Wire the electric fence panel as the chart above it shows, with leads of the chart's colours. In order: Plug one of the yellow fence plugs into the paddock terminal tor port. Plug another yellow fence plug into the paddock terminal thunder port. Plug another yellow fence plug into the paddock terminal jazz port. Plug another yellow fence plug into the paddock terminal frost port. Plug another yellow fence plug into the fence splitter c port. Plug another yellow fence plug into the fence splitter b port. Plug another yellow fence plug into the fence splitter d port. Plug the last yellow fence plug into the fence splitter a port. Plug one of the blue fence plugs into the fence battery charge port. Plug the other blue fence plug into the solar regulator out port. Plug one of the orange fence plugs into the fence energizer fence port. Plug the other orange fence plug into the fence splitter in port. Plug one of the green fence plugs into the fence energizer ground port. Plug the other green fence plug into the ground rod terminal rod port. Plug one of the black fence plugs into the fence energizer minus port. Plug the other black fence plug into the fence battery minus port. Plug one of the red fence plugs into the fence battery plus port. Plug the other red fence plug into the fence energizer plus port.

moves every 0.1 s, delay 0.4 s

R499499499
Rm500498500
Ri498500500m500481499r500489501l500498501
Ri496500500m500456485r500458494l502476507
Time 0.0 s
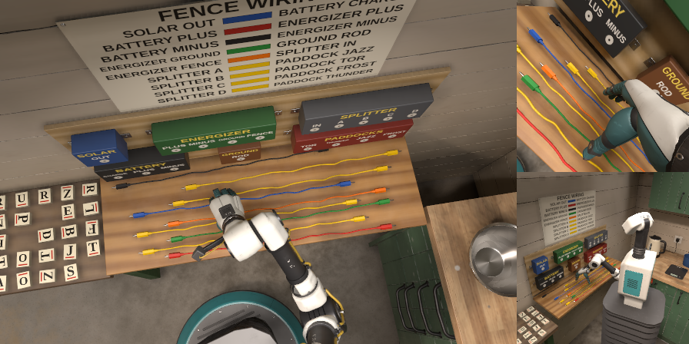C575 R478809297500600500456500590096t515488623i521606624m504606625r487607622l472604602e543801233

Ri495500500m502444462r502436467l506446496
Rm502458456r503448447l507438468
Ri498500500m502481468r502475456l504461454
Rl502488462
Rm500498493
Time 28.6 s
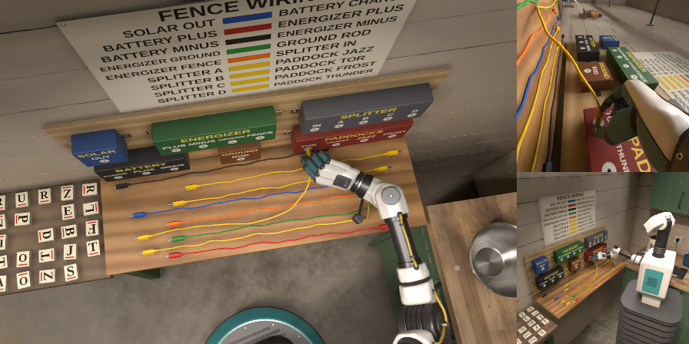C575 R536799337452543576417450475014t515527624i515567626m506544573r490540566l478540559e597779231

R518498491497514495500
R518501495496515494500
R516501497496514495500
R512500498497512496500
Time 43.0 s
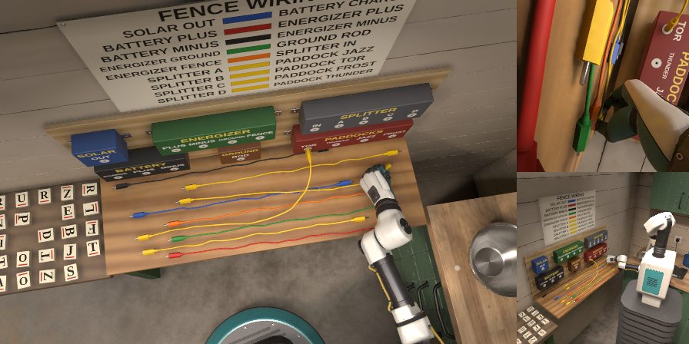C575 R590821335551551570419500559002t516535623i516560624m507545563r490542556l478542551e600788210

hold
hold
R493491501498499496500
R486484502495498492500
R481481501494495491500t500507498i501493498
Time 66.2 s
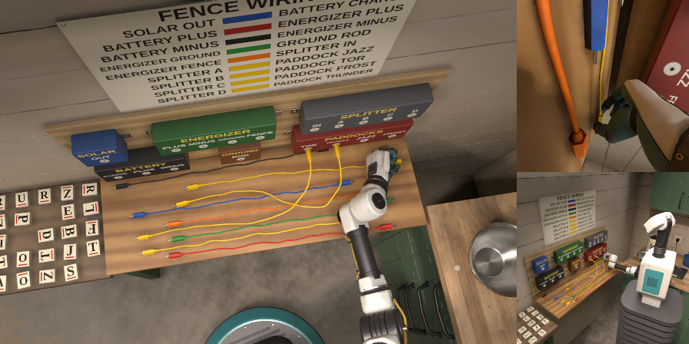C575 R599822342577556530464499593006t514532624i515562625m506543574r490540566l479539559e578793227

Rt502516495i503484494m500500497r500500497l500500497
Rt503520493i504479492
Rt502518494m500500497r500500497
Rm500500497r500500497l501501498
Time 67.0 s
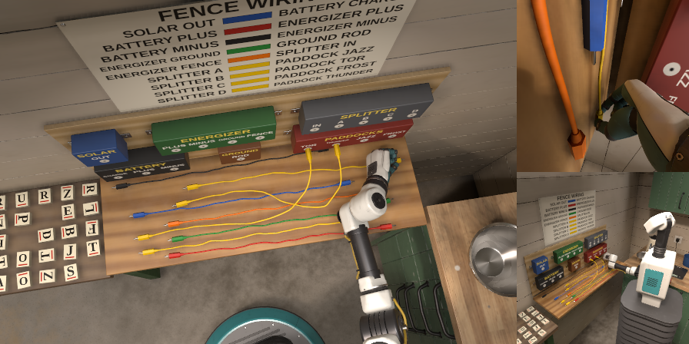C575 R599822342577556531464499593001t515537624i516561626m507543570r490540562l479539556e578793227

R500498498m500500497r499501497l500500498
R500496498
R500494498
R499494498t502514495i501483493m500501498r500501499l500501499
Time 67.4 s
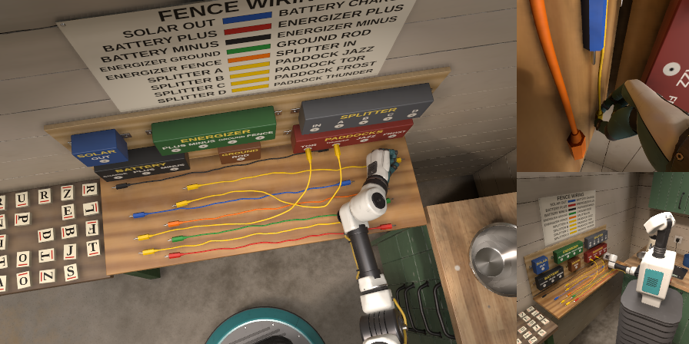C575 R599822342577556531464499593001t515536624i517561626m507544566r491540559l479540553e578793227

R499495499t502509497i500489496
Rt502507498i500491497r500501499l500501499
Ri501492498m500501499r500501499
hold
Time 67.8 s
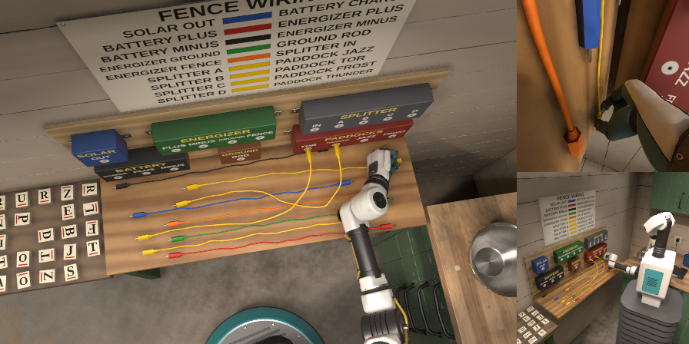C575 R599821342577556530464500593001t514535624i516559625m507544564r490541557l479541552e578793227

Rr500501499
hold
hold
R499500499
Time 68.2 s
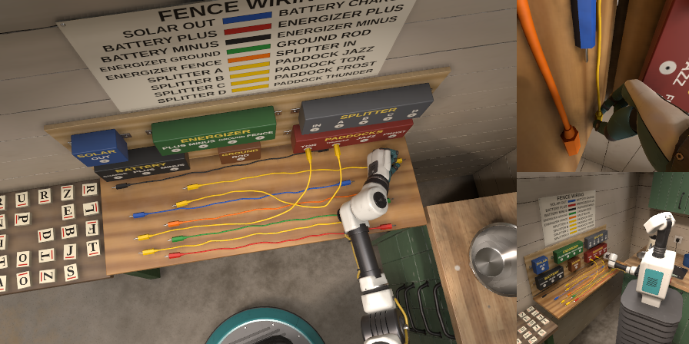C575 R599820342577556530464500593003t516534624i516559625m507545563r490542556l478542551e578793227

R499502499
R499502499
hold
hold
Rt499509497
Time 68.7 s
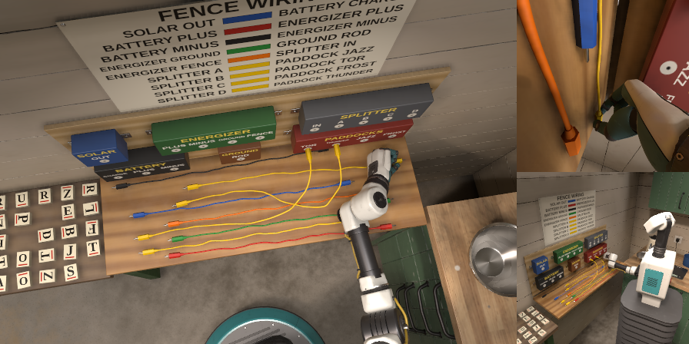C575 R599821342577556530464500593003t516534624i516559625m507545562r490543556l478542551e578793227

Rt500507498i501494498
Rt500502499i500498499
Rt501499500i500501500
Rt501497500i500503500
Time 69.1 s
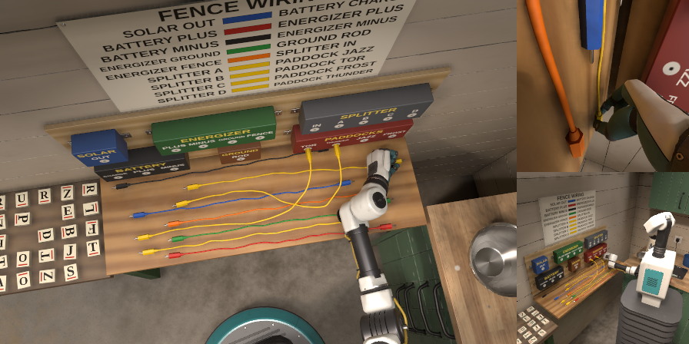C575 R599822342577556530464500593003t516534624i516559625m507545562r490543556l478542551e578793227

hold
Rt500498500
R499497499m500499503r500499502l500499501
R499490500m500499504r500499503l500499503
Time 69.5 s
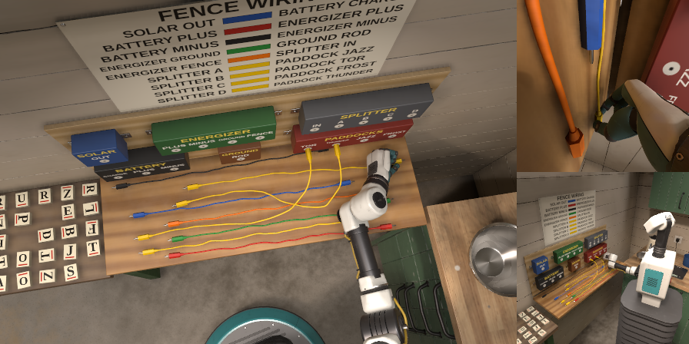C575 R599822342577556530464500593006t516532624i516561625m507545562r490543556l478542551e578793227

R498483501m500499508r500498507l501497504
R497478502t499500500m500499504r500500505l501499505
R497479502r500499503
R498486501m499500502r500500502l500500503
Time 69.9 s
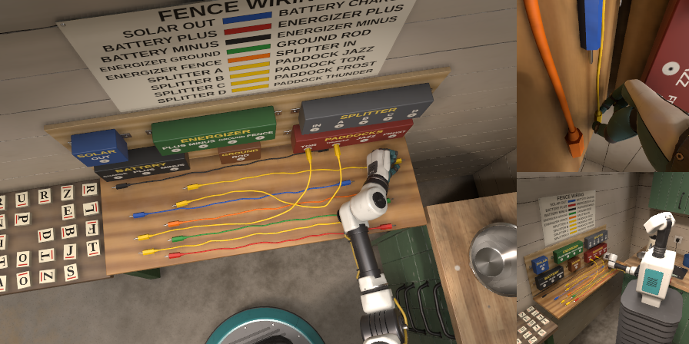C575 R598819343577556530464500593008t516531624i516563625m507544566r490542558l478541553e578793227

Rm499501504r500500502
Rr500500502l500500502
Rm500500502r500500502l500500502
Rm500500502
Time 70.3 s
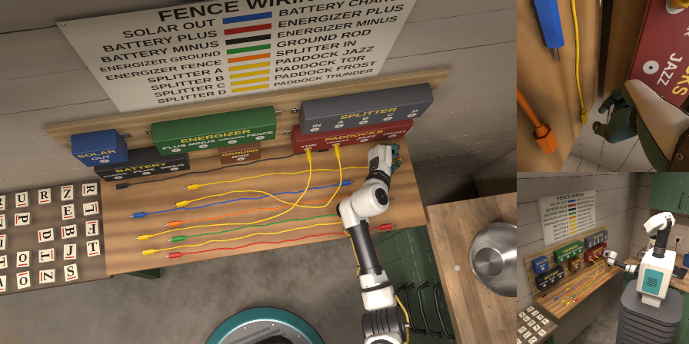C575 R598813343577556530464500593008t515531624i516563625m507543569r490541562l479539557e579792229

Rr500500502
R499499499500501500500t500499500i499502500m500500501
R500502498500506500500
R501505497500510500500
R500508497500510500500t500499500
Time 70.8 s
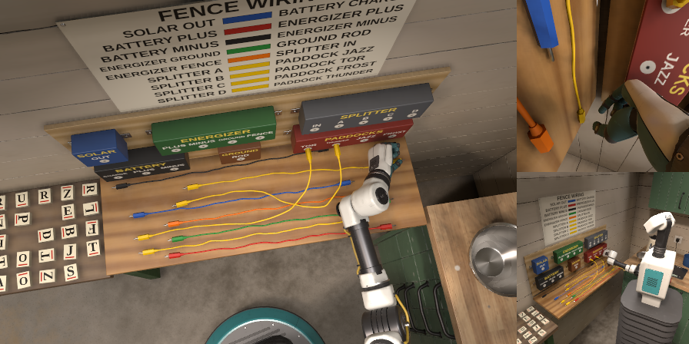C575 R598813343577556530464500593008t515531624i516563625m506544574r490541565l478539560e579792229

R499508498500508500500
R499509498
R500508498
R501506494
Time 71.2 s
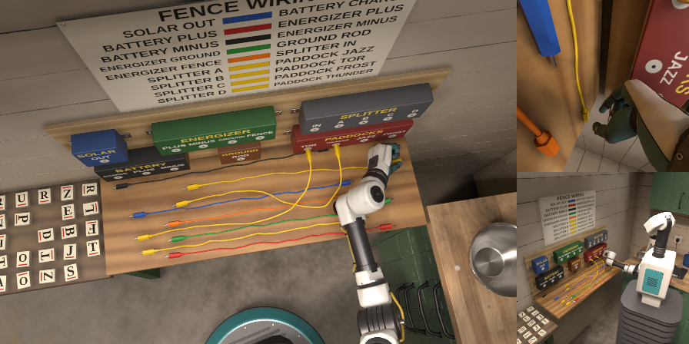C575 R598816343580557521474500597010t515530624i515564625m506544574r490541566l478539560e574792231

R501502491
R500500494
R499501499
R499504501
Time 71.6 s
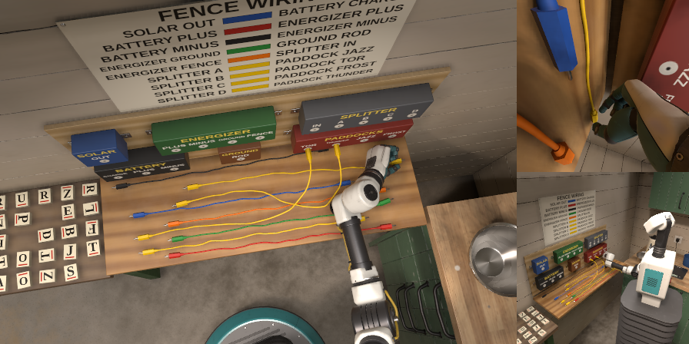C575 R598820342580557518478500598010t515529624i515564625m506544574r490541566l478539560e573792231

R499507500
hold
R499502498500500500500
hold
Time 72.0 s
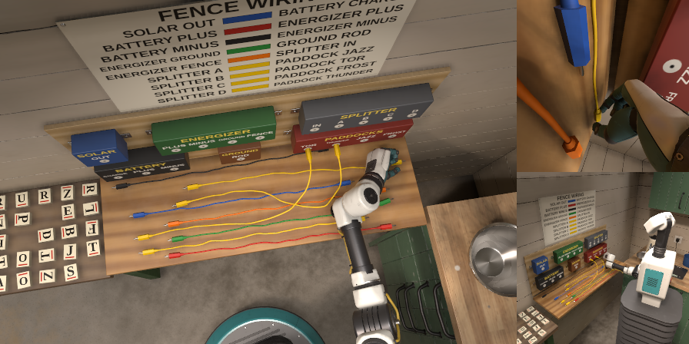C575 R599822341580557518478500598010t515529624i515564625m506544574r490541566l478539560e573793230

Rt501505500i500495500
R499502499
Rt501505500i501495500
Rt501505500i501493500
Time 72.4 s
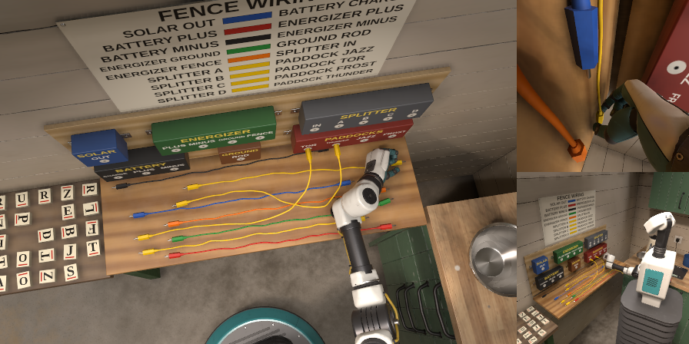C575 R599822341581556519478499598010t514529624i515564625m506544574r490541566l478539560e573793230

Rt501505500i501492500
Rt501503500i501493499
Rt501507497i502490496m500500499r500500499l501500499
Rt502515495i503483493m500500497r500500497l501500497
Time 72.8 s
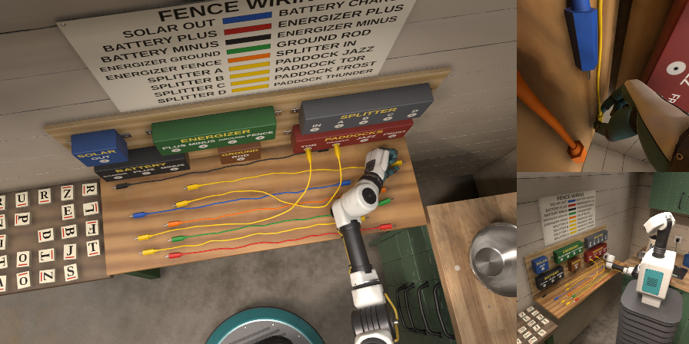C575 R598822341581556519478499597004t514534625i515562626m506544574r490541566l478539560e572793230

Rt502520492i504477490
Rt502519493m500500497r500500497
Rm500500497r500500497l501500497
Rt503519493m500500497
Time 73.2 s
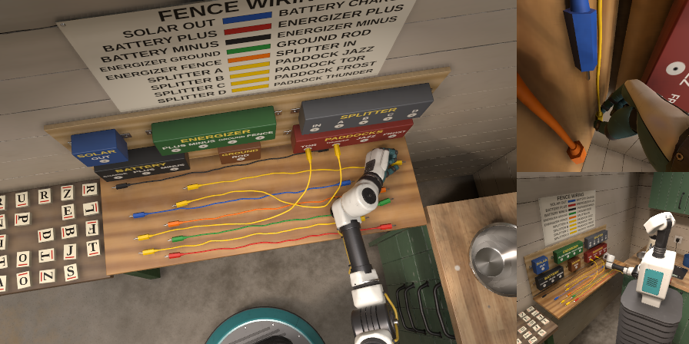C575 R598822341581556519478499597002t515536624i515561626m506544573r490541565l479539559e572793230

Rm500500497r499500497
Rm500500497r499500497l500500498
R500500497
R500498497m500500497r500501497l500501498
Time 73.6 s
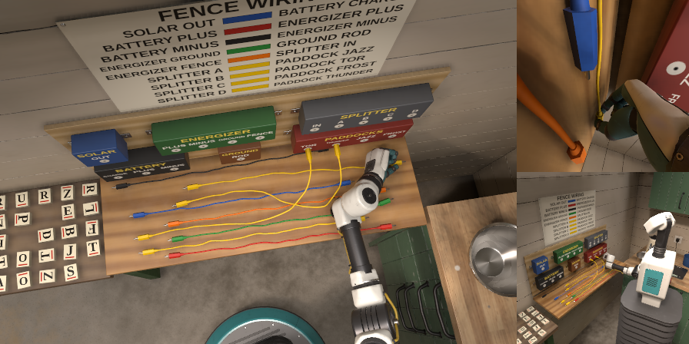C575 R598822341581556519478499597001t514536624i515560626m506544569r491541561l480539555e572793230

R500495498
R499493499
R499493499t501514495i503485495m500500497r500501498l500501499
Rt499509497i501491497
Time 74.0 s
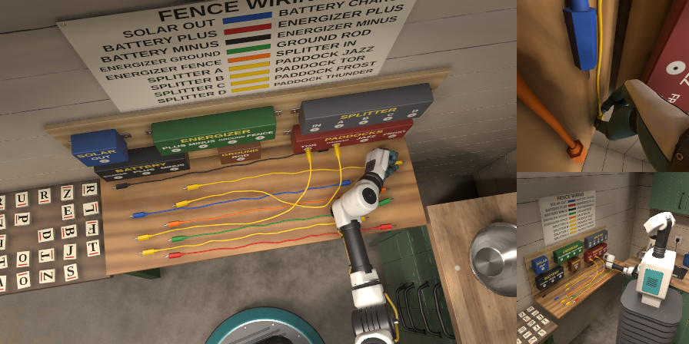C575 R599822341581556519478499598001t515536624i516559626m506545566r490540559l479540553e573793230

Rr500501499
Ri501490497r500502499l500501499
hold
hold
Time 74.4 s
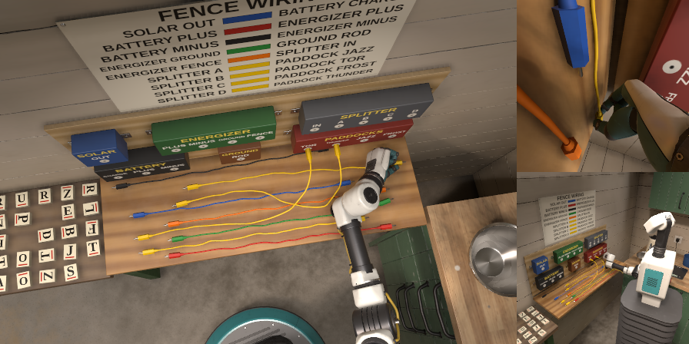C575 R599820341581556518478500598002t516535624i516559626m506545563r490542556l479541551e573793230

R505493496493497497500
R511488494487494494500
R515486492485491494500t500511497i502489497
R515488492485489496500t500510497i502490497
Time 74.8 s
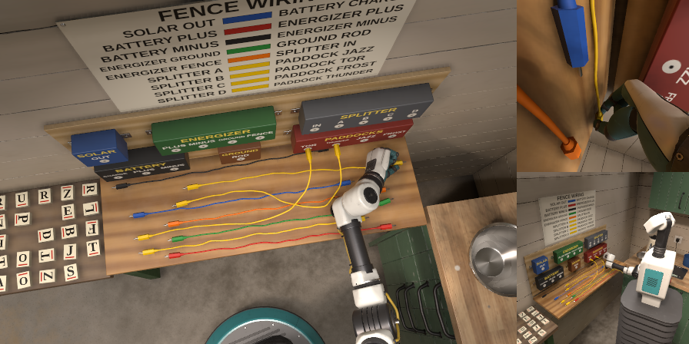C575 R599821341581556518478501597002t515535624i516559626m506545562r490543556l478542550e573793230

R515488491485488497500
R515488492486487498500t499510497
R515487492486486498500
R514487492487486499500
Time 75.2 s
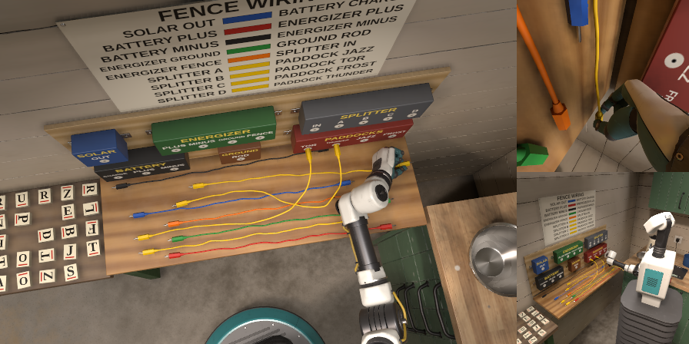C575 R604816338583553517467521592002t516535624i516559626m506545562r490544556l478542550e579790230

R512484493488486501500t500511496i501489496
R510482494488487502500t500513496i501487496
R506476495490486505500t500515495i502485495
R501471497491486507500t501517494i503484494
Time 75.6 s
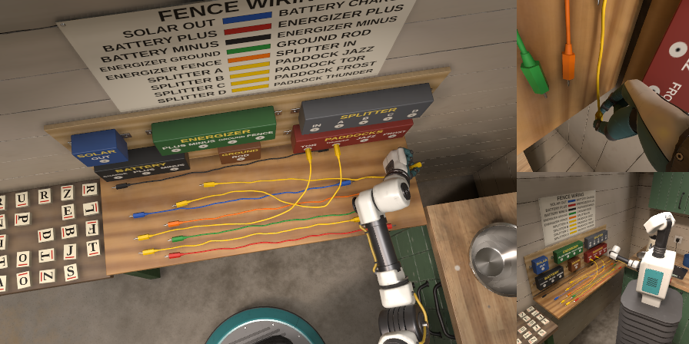C575 R611812336581554523451540578002t515535624i516559626m506545562r490544556l478542550e591785230

R498467498492486509500t501519493i504482493
R495464499493486511500t501521492i504480492
R493462499494485512500
R493462500494485512500
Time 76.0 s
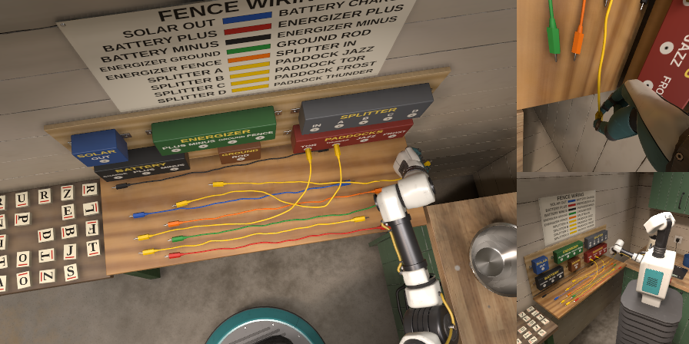C575 R614803334572563530435547559002t515535624i516559626m506545562r490544556l478542550e603774230

R492466500495486513500t502520492
R490472499497487513500
R488481498500488513500t504517494i499483493
R485491497502489513500t504519493i499481492
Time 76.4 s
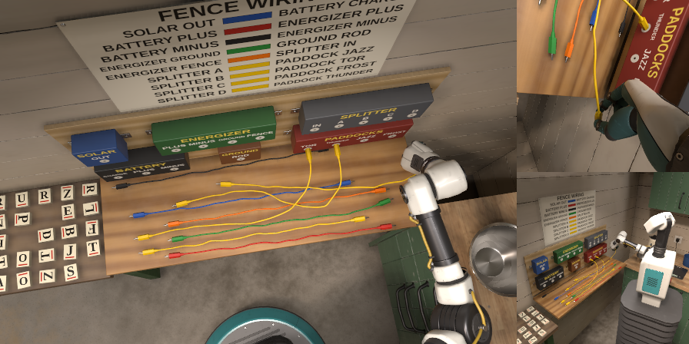C575 R611789335555575537417541539001t514536624i520558626m506545562r490544556l478542550e612759233

R482501496505490514500t504517494i499483493
R478510495508491514500t504515495i501485495
R476517494510492514500t503517494i503483494
R475522493511492515500t501519493i503482493
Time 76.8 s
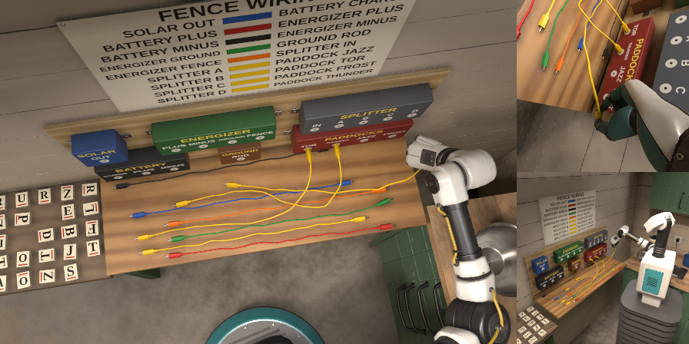C575 R605782335533584543406525522001t515536624i518559626m506545562r490544556l478542550e616750233

R475523494511493515500t500520492i503480492
R476522496512493515500
R477519499512493514500t500517494i503483494
R478516501512492513500t499511496i501489496m500501500
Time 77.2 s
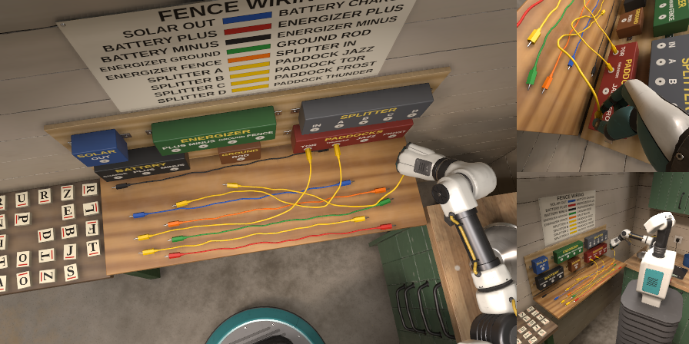C575 R595789333509582556401503512001t517536624i516558626m506545562r490544556l478542550e624738227

R479511504513491512500t499509497i501491497
R481507507513491512500
R482503509514491511500t499510497
R483501510513492510500
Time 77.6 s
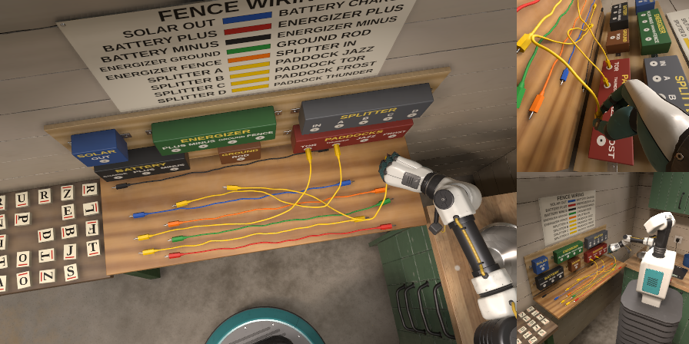C575 R585797333487571569402482500001t517536624i516559626m506545562r490544556l478542550e623745225

R488499507509495506500
hold
hold
hold
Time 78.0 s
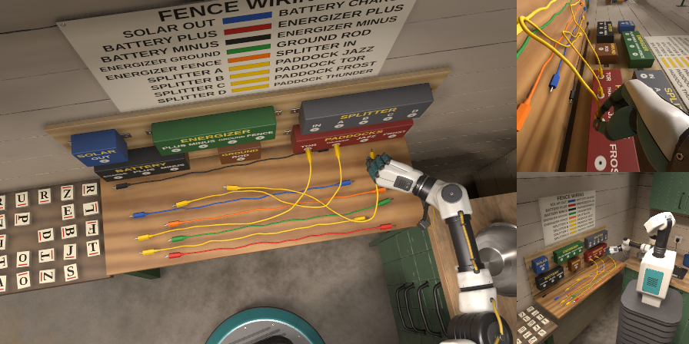C575 R577799337467553578407467483002t516535624i516559626m506545562r490544556l478542550e615760229

hold
R499498502500498500500
R498499505
R497499506499498500500
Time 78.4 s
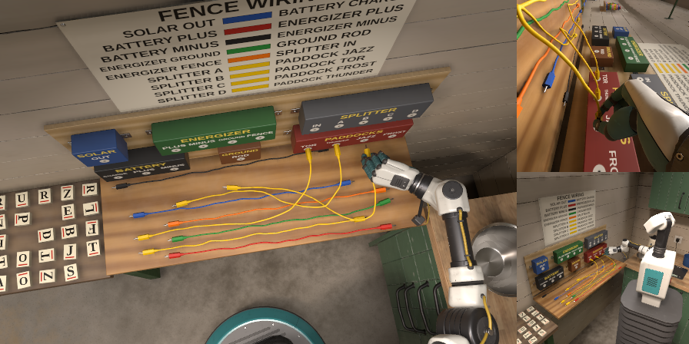C575 R576799338465550579408466481002t516535624i516559626m506545562r490544556l478542550e613761230

R497498505
R498498504
R499498503
R499498502
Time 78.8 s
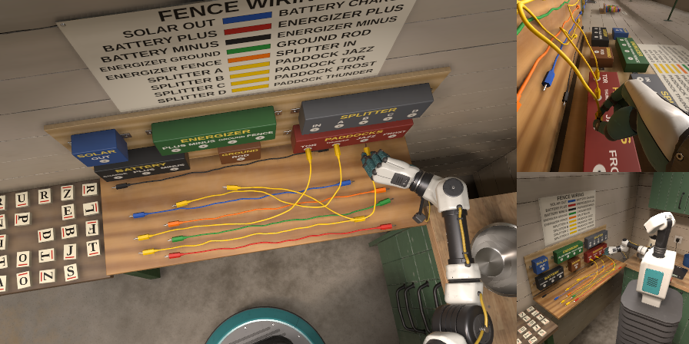C575 R575799340463551578409466479002t516535624i516559626m506545562r490544556l478542550e610763232

R498498502
R498498502
R498498503
Rt499512496i501489496
